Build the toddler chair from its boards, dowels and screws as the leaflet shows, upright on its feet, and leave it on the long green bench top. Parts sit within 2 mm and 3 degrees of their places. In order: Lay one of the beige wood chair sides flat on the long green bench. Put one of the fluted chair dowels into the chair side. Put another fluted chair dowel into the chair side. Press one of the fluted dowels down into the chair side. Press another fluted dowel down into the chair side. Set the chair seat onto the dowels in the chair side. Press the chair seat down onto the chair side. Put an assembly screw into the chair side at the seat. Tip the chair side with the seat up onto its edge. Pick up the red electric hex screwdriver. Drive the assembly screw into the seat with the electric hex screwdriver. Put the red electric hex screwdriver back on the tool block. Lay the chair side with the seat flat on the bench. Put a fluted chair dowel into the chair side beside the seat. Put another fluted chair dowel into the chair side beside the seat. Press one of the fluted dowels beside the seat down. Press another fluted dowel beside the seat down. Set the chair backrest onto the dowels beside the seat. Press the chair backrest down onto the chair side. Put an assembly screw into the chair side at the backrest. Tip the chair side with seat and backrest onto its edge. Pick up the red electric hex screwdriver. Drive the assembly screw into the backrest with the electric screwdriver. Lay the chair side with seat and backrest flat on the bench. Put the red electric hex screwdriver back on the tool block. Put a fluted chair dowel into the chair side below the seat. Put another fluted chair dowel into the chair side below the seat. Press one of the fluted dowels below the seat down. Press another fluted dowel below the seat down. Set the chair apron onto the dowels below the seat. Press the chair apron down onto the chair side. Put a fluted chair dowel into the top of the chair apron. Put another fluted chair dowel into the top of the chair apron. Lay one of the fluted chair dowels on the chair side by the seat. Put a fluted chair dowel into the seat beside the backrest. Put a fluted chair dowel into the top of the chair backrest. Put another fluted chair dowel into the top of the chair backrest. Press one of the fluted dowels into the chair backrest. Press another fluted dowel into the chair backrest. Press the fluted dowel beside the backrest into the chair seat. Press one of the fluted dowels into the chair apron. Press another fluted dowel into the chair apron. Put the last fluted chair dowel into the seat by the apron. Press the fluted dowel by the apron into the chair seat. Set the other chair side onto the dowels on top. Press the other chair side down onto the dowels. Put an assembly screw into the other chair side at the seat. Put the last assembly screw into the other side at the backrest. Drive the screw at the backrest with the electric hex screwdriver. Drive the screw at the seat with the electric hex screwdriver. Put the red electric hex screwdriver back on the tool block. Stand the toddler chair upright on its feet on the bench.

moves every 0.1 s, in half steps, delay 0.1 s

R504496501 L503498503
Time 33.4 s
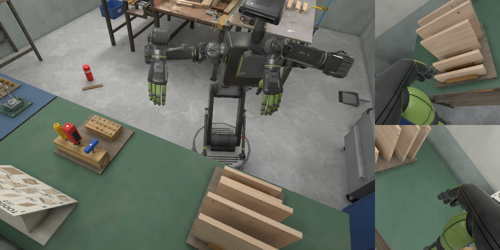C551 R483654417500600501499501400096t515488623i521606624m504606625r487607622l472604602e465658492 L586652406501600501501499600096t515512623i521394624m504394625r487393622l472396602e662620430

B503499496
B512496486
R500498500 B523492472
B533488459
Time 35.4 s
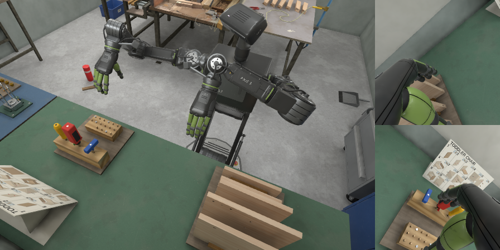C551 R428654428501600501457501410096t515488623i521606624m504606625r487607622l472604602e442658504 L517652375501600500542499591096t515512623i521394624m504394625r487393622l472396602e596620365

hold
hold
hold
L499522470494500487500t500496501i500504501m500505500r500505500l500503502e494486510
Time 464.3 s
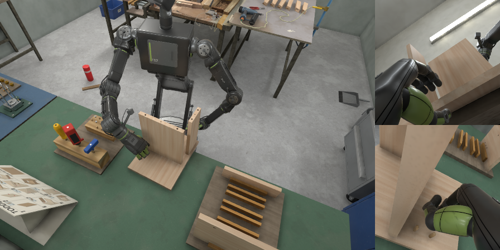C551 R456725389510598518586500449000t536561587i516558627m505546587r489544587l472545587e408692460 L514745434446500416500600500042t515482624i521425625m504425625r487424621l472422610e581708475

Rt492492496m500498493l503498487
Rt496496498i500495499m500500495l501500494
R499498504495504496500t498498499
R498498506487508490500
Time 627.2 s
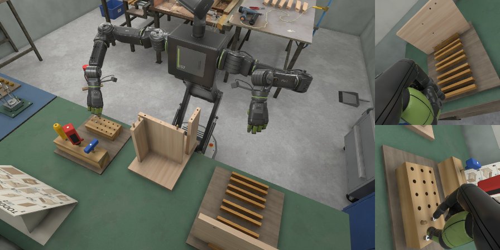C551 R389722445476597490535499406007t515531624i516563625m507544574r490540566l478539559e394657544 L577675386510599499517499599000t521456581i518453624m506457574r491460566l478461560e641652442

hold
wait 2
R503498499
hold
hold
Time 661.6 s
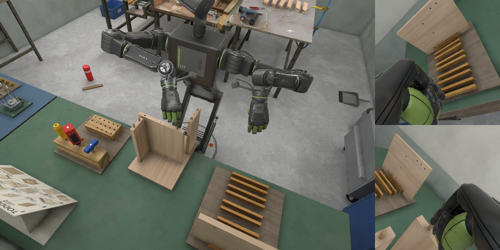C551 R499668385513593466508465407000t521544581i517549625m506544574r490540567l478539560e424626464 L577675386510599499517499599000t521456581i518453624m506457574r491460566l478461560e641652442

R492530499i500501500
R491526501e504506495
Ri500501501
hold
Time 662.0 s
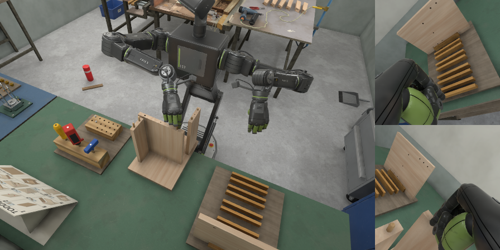C551 R499672386513593466508464407000t521544581i518547624m506544574r490540567l478539560e424628463 L577675386510599499517499599000t521456581i518453624m506457574r491460566l478461560e641652442

hold
R491498496i499502501
R490470498
R491442496
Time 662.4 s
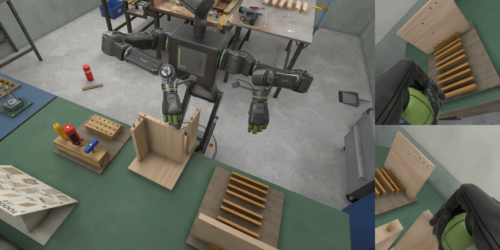C551 R499672386513593467508466406000t521544581i518546624m506544574r490540567l478539560e424628463 L577675386510599499517499599000t521456581i518453624m506457574r491460566l478461560e641652442

R489430500499502502500
R492454503i499504501
R498482506i500501500
R501496503i500499500
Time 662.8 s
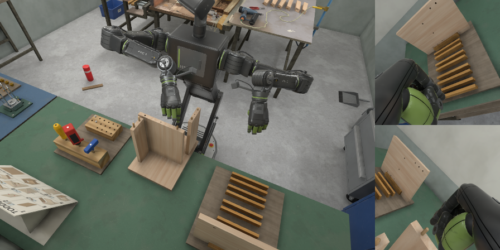C551 R498662385512594467508466406000t521544581i517548625m506544574r490540567l478539560e425622465 L577675386510599499517499599000t521456581i518453624m506457574r491460566l478461560e641652442

Ri500499500
R501500503
R498506506
R497512507
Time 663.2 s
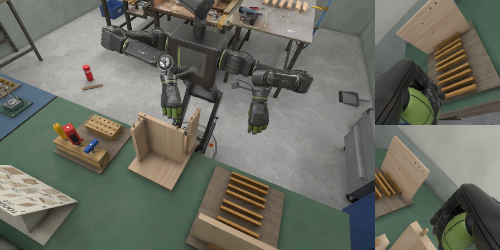C551 R498661385512594468508467406000t521544581i517548625m506544574r490540567l478539560e425622465 L577675385510599499517499599000t521456581i518453624m506457574r491460566l478461560e641652442

R498510506
hold
hold
hold
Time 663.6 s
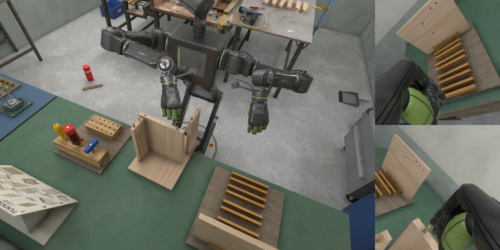C551 R498664386512594468508467406000t521544581i517548625m506544574r490540567l478539560e425623465 L577675386510599499517499599000t521456581i518453624m506457574r491460566l478461560e641652442

R497512501e503500499
R497526501
R499530504
R499526504
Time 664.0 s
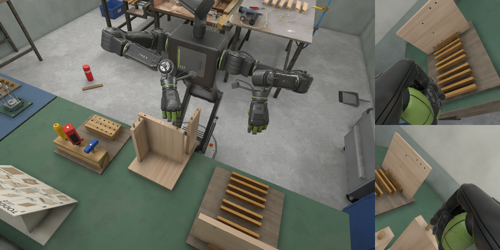C551 R498667385512594467508466406000t521544581i517548624m506544574r490540567l478539560e425624465 L577675386510599499517499599000t521456581i518453624m506457574r491460566l478461560e641652442

R499534504
R497544501
R498550499
R498554499
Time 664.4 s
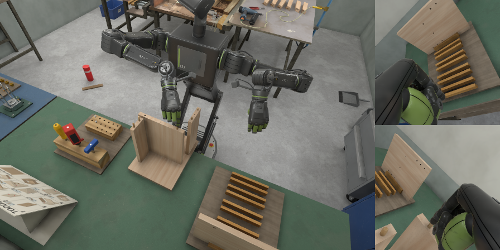C551 R498668386512593465508464407000t521544581i517550625m506544574r490540567l478539560e424626464 L577674386510599499517500599000t521456581i518453624m506457574r491460566l478461560e641652442

R498552499
R498498495500500500500i501497499
hold
Ri501495498
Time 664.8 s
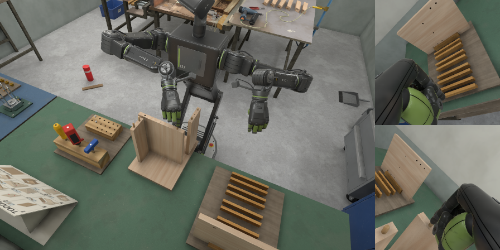C551 R498668385512592463508462408000t521544581i517548625m506544574r490540567l478539560e424627464 L577675386510599499517499599000t521456581i518453624m506457574r491460566l478461560e641652442

hold
hold
R496508509
R497516507i499500500
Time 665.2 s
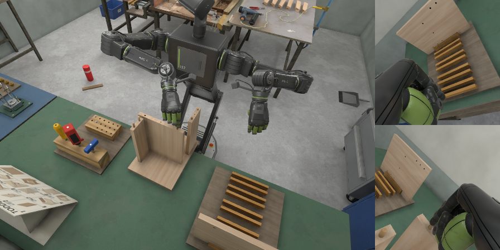C551 R498669385512592464508463407000t521544581i518547624m506544574r490540567l478539560e424627464 L577675385510599499517499599000t521456581i518453624m506457574r491460566l478461560e641652442

R497522507
R497530507i500497499
R495536507i501495498
R491542505i501493498e500512496
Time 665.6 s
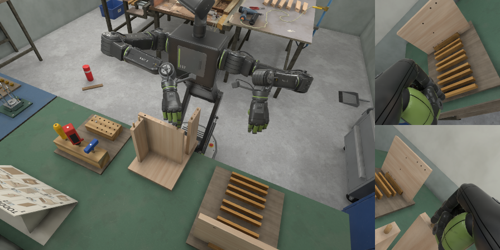C551 R499671386513592463508462408000t521544581i517551625m506544574r490540567l478539560e423629464 L577675386510599499517499599000t521456581i518453624m506457574r491460566l478461560e641652442

R487532506i501495498
R487538506i500496499
R487538501506502500500i500496498
Ri500495498
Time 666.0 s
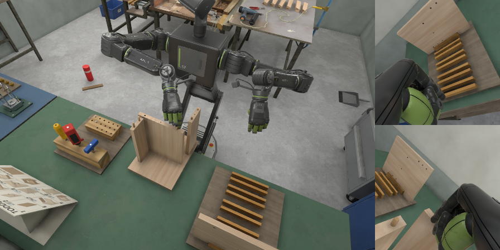C551 R499673387513591461508460409000t521544581i516554626m506544574r490540567l478539560e423630464 L577674387510599499517500599000t521456581i518453624m506457574r491460566l478461560e641652442

hold
Ri501491497
R487532495i501490497
R485510494512502503500i502489497
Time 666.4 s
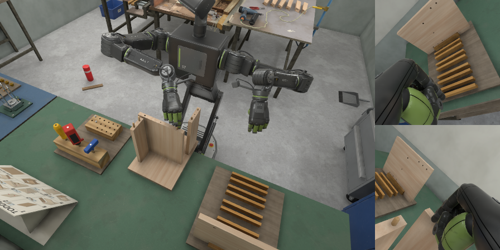C551 R499673388514591461508460409000t521544581i516554626m506544574r490540567l478539560e422631464 L577675386510599499517500599000t521456581i518453624m506457574r491460566l478461560e641652442

R486482492i502489496
R485454494510504502500
R489434500506502500500i501492496
R498454506i499502501e510468506
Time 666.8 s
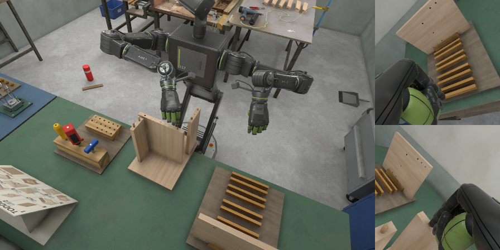C551 R497667386513594468508466406000t521544581i518543622m506544574r490540567l478539560e423627465 L577675385510599499517499599000t521456581i518453624m506457574r491460566l478461560e641652442

R502480505i499505503
hold
hold
hold
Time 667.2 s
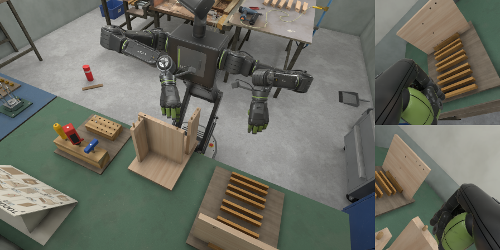C551 R497663387512594468508467406000t521544581i517546624m506544574r490540567l478539560e424622466 L577675386510599499517499599000t521456581i518453624m506457574r491460566l478461560e641652442

R499498504
R498498506500500500500
hold
hold
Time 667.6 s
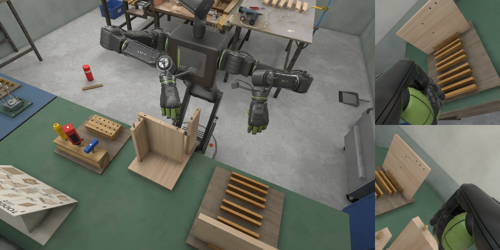C551 R497663387512594468508467406000t521544581i518546624m506544574r490540567l478539560e424622466 L577675386510599499517499599000t521456581i518453624m506457574r491460566l478461560e641652442

hold
R454494514
R410488526
R389486531e428508572
R390486531
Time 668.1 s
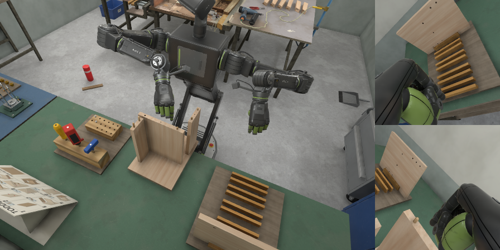C551 R488662389512594468508467406000t521544581i518546624m506544574r490540567l478539560e417624472 L577675385510599499517499599000t521456581i518453624m506457574r491460566l478461560e641652442

R393486530
R400488529
R417504525
R436520520e473518545
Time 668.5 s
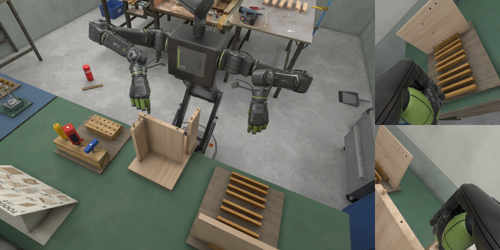C551 R465660395513594468508467406000t521544581i518546624m506544574r490540567l478539560e404627488 L577675386510599499517499599000t521456581i518453624m506457574r491460566l478461560e641652442

R463518511
hold
hold
R501498503
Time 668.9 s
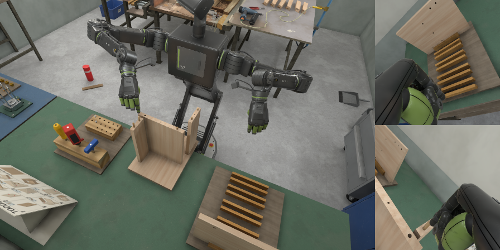C551 R457663398513594468508467406000t521544581i518546624m506544574r490540567l478539560e400630495 L577675386510599499517499599000t521456581i518453624m506457574r491460566l478461560e641652442

hold
hold
R501510496
R504522491
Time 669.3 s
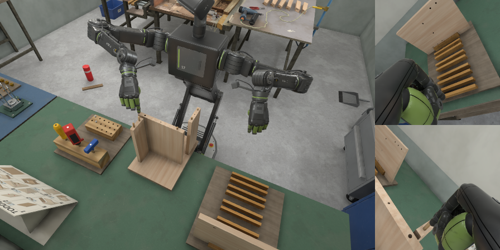C551 R457663398513594469508467406000t521544581i518546624m506544574r490540567l478539560e400630495 L577675386510599499517499599000t521456581i518453624m506457574r491460566l478461560e641652442

R503528493
R500526500
R499526504i500502501
R499526502
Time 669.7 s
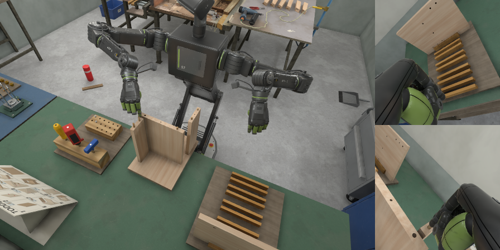C551 R458668396513594469508467406000t521544580i518544623m506544574r490540567l478539560e400632492 L577675386510599499517499599000t521456581i518453624m506457574r491460566l478461560e641652442

R500526500i499503501
R499524502i499505502
R497518503i499506502
Ri499507502
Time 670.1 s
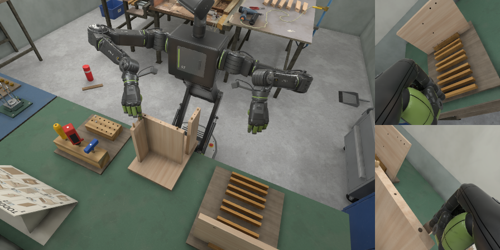C551 R458672396513594468508466406000t521544581i518543623m506544574r490540567l478539560e399635492 L577675386510599499517499599000t521456581i518453624m506457574r491460566l478461560e641652442

R496518499
hold
hold
R496490499
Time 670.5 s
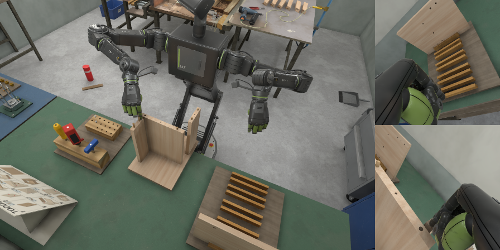C551 R458672396513594467508466406000t521543580i518544623m506544574r490540567l478539560e399635492 L577675386510599499517499599000t521456581i518453624m506457574r491460566l478461560e641652442

R495464496i498507502e506474502
R497440497i498508502e510464502
R498434499i498511503
R501456503i498509503
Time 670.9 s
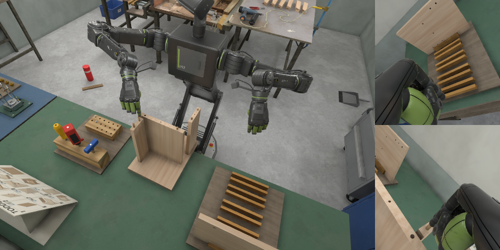C551 R457664396513594469508467406000t521543581i517547624m506544574r490540567l478539560e400631493 L577675385510599499517499599000t521456581i518453624m506457574r491460566l478461560e641652442

Ri500502501
Ri500498499
hold
hold
R500500504i500498500
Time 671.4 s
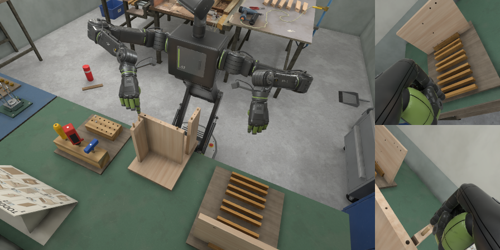C551 R458661396513594469508468406000t521544581i517548624m506544574r490540567l478539560e401629493 L577675385510599499517499599000t521456581i518453624m506457574r491460566l478461560e641652442

R500502506i500497499
Ri500498500
R499500504i500501500
hold
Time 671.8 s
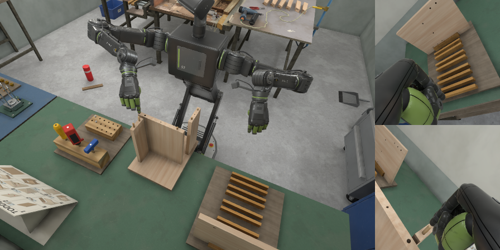C551 R458662396513594469508467406000t521544581i517547624m506544574r490540567l478539560e401629493 L577675386510599499517499599000t521456581i518453624m506457574r491460566l478461560e641652442

hold
R499514502i500502501
R500530500i500502501
R499534502
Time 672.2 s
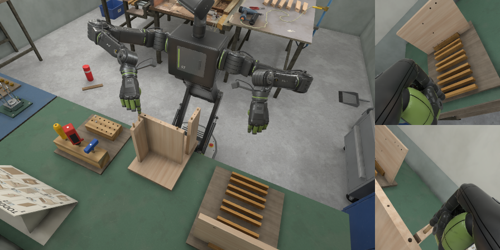C551 R458664396513594469508468406000t521544580i518546624m506544574r490540567l478539560e401629493 L577675386510599499517499599000t521456581i518453624m506457574r491460566l478461560e641652442

R499528502
R499532504i499502500
R499538504
R497546501i499502501
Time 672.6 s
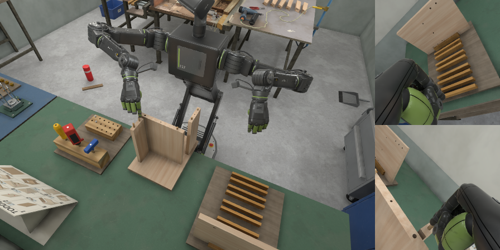C551 R458667396513593467508466406000t521544580i517548624m506544574r490540567l478539560e400632492 L577675386510599499517499599000t521456581i518453624m506457574r491460566l478461560e641652442

R497550501i500501500e501514492
R496548500
R496546499
hold
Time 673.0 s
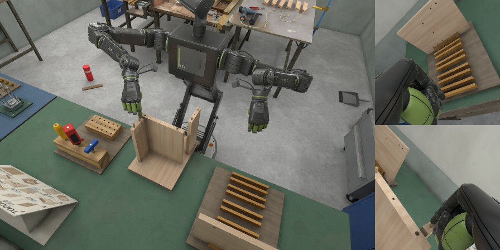C551 R458669396513593465508464407000t521544581i517551625m506544574r490540567l478539560e400633493 L577674387510599499517500599000t521456581i518453624m506457574r491460566l478461560e641652442

hold
R495518496i500497500
R495490496
R496464494i500497499
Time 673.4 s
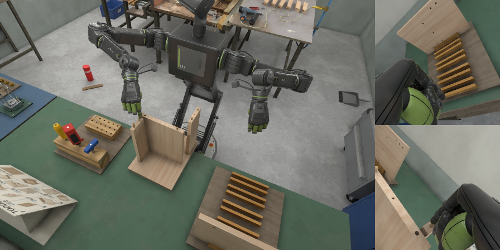C551 R458669396513594467508466406000t521544581i517550625m506544574r490540567l478539560e400633493 L577675386510599499517499599000t521456581i518453624m506457574r491460566l478461560e641652442

R498444499i500497499
R500458506i500499500
Ri500501500
hold
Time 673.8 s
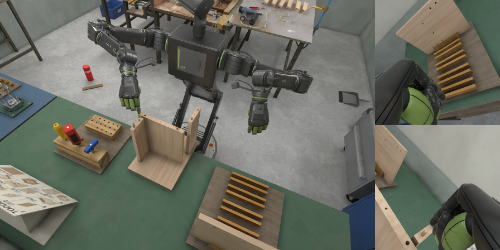C551 R458661396513594469508467406000t521544581i517547624m506544574r490540567l478539560e401629493 L577675386510599499517499599000t521456581i518453624m506457574r491460566l478461560e641652442

R499498502
R495500496i500502501
R481508471i500502501e506500485
R470518447
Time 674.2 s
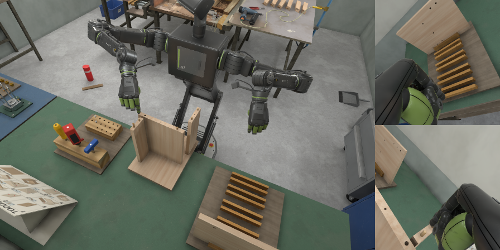C551 R457661394513594469508467406000t521544581i518546624m506544574r490540567l478539560e401629492 L577675385510599499517499599000t521456581i518453624m506457574r491460566l478461560e641652442

R476524458
R489528485
R497526501
R500526506i499501500
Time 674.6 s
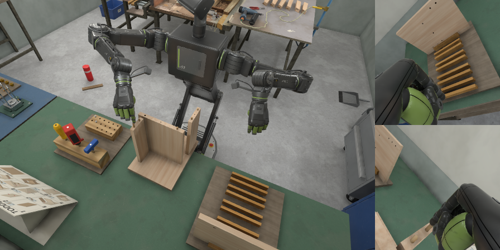C551 R453666387513594468508467406000t521544581i518547624m506544574r490540567l478539560e402631488 L577675385510599499517499599000t521456581i518453624m506457574r491460566l478461560e641652442

R498534506
R499542504
R497548501
R497554501
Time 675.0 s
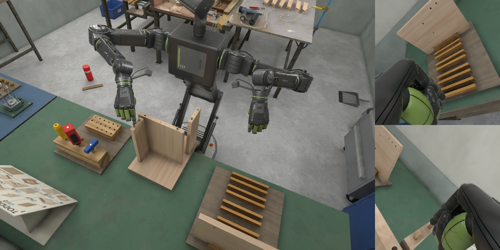C551 R453668387513593466508465407000t521544581i517549625m506544574r490540567l478539560e401633488 L577675386510599499517500599000t521456581i518453624m506457574r491460566l478461560e641652442

R497552501
R497548501
hold
hold
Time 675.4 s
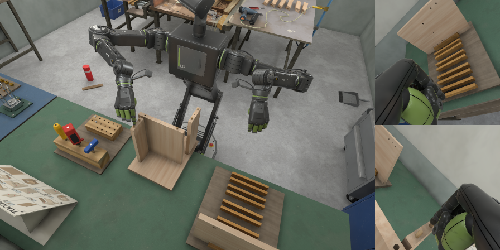C551 R453669387513593465508463407000t521544581i517549625m506544574r490540567l478539560e401635488 L577675386510599499517500599000t521456581i518453624m506457574r491460566l478461560e641652442

hold
hold
hold
R496518499e507490494
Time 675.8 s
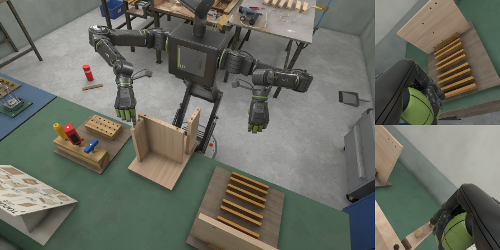C551 R453669387513593465508463407000t521544581i517549625m506544574r490540567l478539560e401635488 L577675386510599499517500599000t521456581i518453624m506457574r491460566l478461560e641652442

R496492499i500498499
R497464497
R499442502
R500456506i500501500
